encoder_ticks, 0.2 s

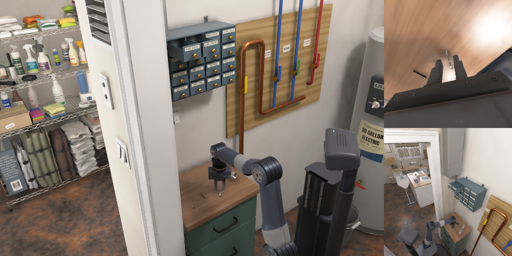R joints 94 22 76 0 82 31, 33 -435 31, 0 1 -100, -82 57 0, 26. Torso joints 281. Camera 852 630 1126, -47 -74 -48, -83 56 -5
3112,2301,2917,2050,2980,2400,26,281

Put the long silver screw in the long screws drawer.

3113,2304,2922,2050,2971,2405,26,281
